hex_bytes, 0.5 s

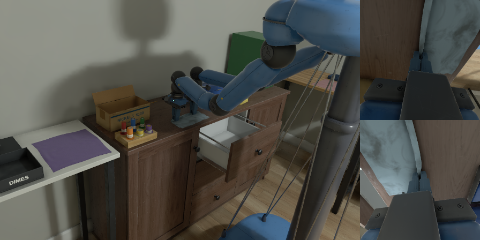R 126 697 1550, 0 100 0, -70 0 71, 6. L 28 697 1452, 0 100 0, 70 0 -71, 6. Base. Camera 1511, 3 44 90, 100 -7 0

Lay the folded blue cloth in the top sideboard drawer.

80576C6F173D8047FEFE47FD8A66FD8C17FE802FF8800800800
